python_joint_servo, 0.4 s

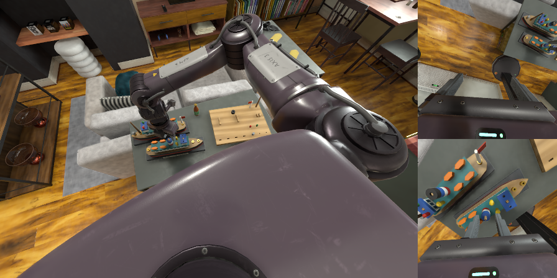R joints 88 15 -108 91 -71 -3 36, 448 -23 158, 0 1 -100, -77 -63 -1, 36. L joints 12 140 3 118 -78 51 120, 348 385 499, 0 0 -100, 0 -100 0, 110. Torso joints 869. Base. Head -31 65. Camera 108 -29 740, 36 -23 -90, -52 -85 0
right.servo_j([1.533, 0.267, -1.881, 1.589, -1.241, -0.047, 0.636])
right.gripper.move(0.036)
left.servo_j([0.205, 2.437, 0.058, 2.054, -1.356, 0.882, 2.088])
left.gripper.move(0.110)
torso.move(0.869)
base.move(0.000, 0.000, 0.000)
head.move(-0.548, 1.127)

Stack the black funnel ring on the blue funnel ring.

right.servo_j([1.590, 0.473, -1.924, 1.717, -1.219, -0.036, 0.517])
left.servo_j([0.205, 2.441, 0.061, 2.051, -1.358, 0.887, 2.085])
torso.move(0.867)
